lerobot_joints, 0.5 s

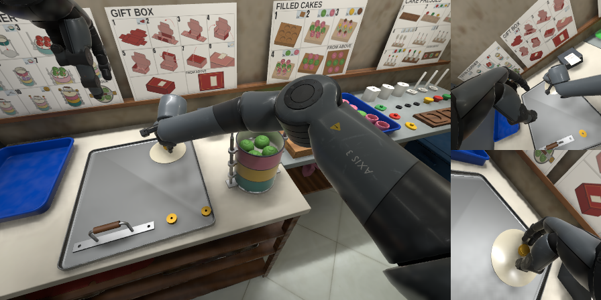R joints 99 17 -107 67 79 -36 57, 681 141 39, 0 0 -100, 88 47 0, 42, tips 17 18 124, 26 76 125, 6 76 125, -13 40 67. L joints 99 83 -52 130 93 -102 82, 468 163 378, 0 0 -100, -97 -23 -1, 31, tips 17 -14 123, 26 -78 125, 6 -44 75, -13 -40 66. Torso joints 573. Base. Head -7 43. Camera 132 -10 512, 72 -9 -69, -12 -99 0
{"right_j1.pos": 99.4, "right_j2.pos": 16.6, "right_j3.pos": -106.7, "right_j4.pos": 67.2, "right_j5.pos": 79.0, "right_j6.pos": -36.2, "right_j7.pos": 57.3, "right_grip.pos": 44, "right_thumb_x.pos": 16.9, "right_thumb_y.pos": 17.5, "right_thumb_z.pos": 123.5, "right_index_x.pos": 26.2, "right_index_y.pos": 76.0, "right_index_z.pos": 124.8, "right_middle_x.pos": 5.6, "right_middle_y.pos": 76.1, "right_middle_z.pos": 124.6, "right_ring_x.pos": -13.1, "right_ring_y.pos": 40.4, "right_ring_z.pos": 66.7, "left_j1.pos": 99.0, "left_j2.pos": 83.4, "left_j3.pos": -51.7, "left_j4.pos": 130.2, "left_j5.pos": 93.1, "left_j6.pos": -101.8, "left_j7.pos": 81.9, "left_grip.pos": 32, "left_thumb_x.pos": 16.9, "left_thumb_y.pos": -13.5, "left_thumb_z.pos": 123.5, "left_index_x.pos": 26.4, "left_index_y.pos": -78.1, "left_index_z.pos": 124.9, "left_middle_x.pos": 5.6, "left_middle_y.pos": -43.8, "left_middle_z.pos": 74.7, "left_ring_x.pos": -13.1, "left_ring_y.pos": -40.2, "left_ring_z.pos": 66.2, "t1.pos": 572.8, "forward.pos": 0.0, "left.pos": 0.0, "turn_left.pos": 0.0, "pan.pos": -7.0, "tilt.pos": 43.5}

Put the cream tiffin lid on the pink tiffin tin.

{"right_j1.pos": 99.3, "right_j2.pos": 16.6, "right_j3.pos": -106.7, "right_j4.pos": 67.2, "right_j5.pos": 78.9, "right_j6.pos": -36.1, "right_j7.pos": 57.4, "right_grip.pos": 28, "right_thumb_x.pos": 16.9, "right_thumb_y.pos": 27.6, "right_thumb_z.pos": 123.1, "right_index_x.pos": 25.5, "right_index_y.pos": 67.3, "right_index_z.pos": 124.9, "right_middle_x.pos": 5.6, "right_middle_y.pos": 67.4, "right_middle_z.pos": 124.7, "right_ring_x.pos": -13.1, "right_ring_y.pos": 40.4, "right_ring_z.pos": 67.1, "left_j1.pos": 99.1, "left_j2.pos": 83.5, "left_j3.pos": -51.7, "left_j4.pos": 130.2, "left_j5.pos": 93.1, "left_j6.pos": -101.8, "left_j7.pos": 81.9, "left_grip.pos": 32, "left_thumb_x.pos": 17.1, "left_thumb_y.pos": -13.8, "left_thumb_z.pos": 123.5, "left_index_x.pos": 26.0, "left_index_y.pos": -77.4, "left_index_z.pos": 124.9, "left_middle_x.pos": 5.6, "left_middle_y.pos": -43.8, "left_middle_z.pos": 74.8, "left_ring_x.pos": -13.2, "left_ring_y.pos": -40.2, "left_ring_z.pos": 66.2, "t1.pos": 572.8, "forward.pos": 0.0, "left.pos": 0.0, "turn_left.pos": 0.0, "pan.pos": -7.0, "tilt.pos": 43.5}
